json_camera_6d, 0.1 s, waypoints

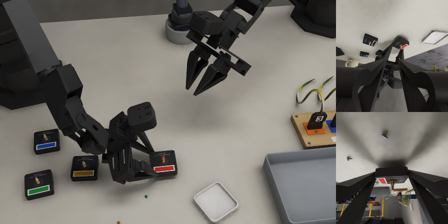R -33 107 797, 67 43 61, -14 -73 66, 55. L 52 -52 779, -55 81 20, 64 56 -53, 22. Camera 691, 0 -67 -74
{"right": {"position": [-0.033, 0.107, 0.797], "rotation": [-0.733, 0.530, 0.427, -0.144, -0.734, 0.664], "gripper": 0.055}, "left": {"position": [0.052, -0.052, 0.779], "rotation": [0.541, 0.162, 0.825, 0.639, 0.559, -0.528], "gripper": 0.022}}

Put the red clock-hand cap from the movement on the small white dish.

{"right": {"position": [-0.023, 0.087, 0.789], "rotation": [-0.742, 0.475, 0.473, -0.037, -0.734, 0.678], "gripper": 0.051}, "left": {"position": [0.047, -0.038, 0.780], "rotation": [0.530, 0.158, 0.833, 0.650, 0.555, -0.519], "gripper": 0.022}}
